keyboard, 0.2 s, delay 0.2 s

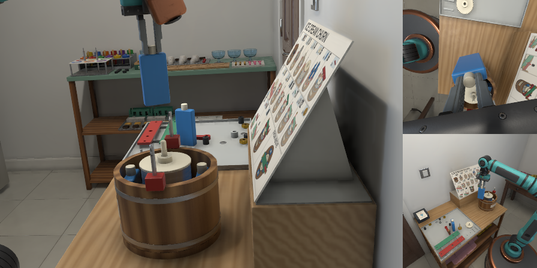R -120 120 989, -1 100 1, 96 0 29, 19. Camera 1284, -2 32 95, 100 7 0

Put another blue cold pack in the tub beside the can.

> d9 f16 s31 e6 x19
